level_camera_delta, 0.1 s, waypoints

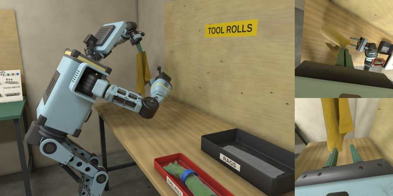R 32 303 1703, -34 27 90, 91 -15 39, 38. L -52 82 1833, 34 91 -22, 40 -35 -84, 2. Base. Camera 501, -1 24 97, 100 2 0

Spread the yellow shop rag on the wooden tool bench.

R500500500500500500500 L500500500505513497498 B500500500
